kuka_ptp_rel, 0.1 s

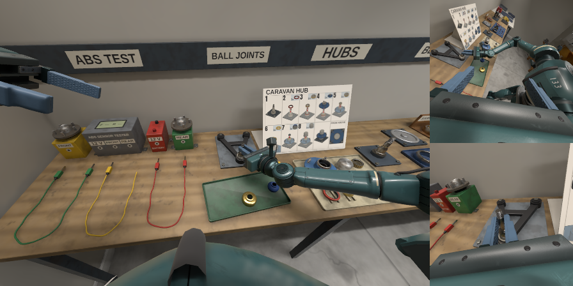R joints 56 55 -92 104 143 33 110, 567 -184 87, 90 36 -26, 37 -93 -1, 13. L joints 55 52 -10 113 -50 89 -8, 354 173 438, -5 -91 -40, -95 -8 30, 110. Torso joints 442. Base. Camera 113 -10 537, 74 -9 -66, -12 -99 0

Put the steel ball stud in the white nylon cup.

R: PTP_REL {A1 -0.19, A2 -0.15, A3 0.06, A4 -0.21, A5 -0.26, A6 -0.01, A7 0.15}
R: GRIP(0.0)
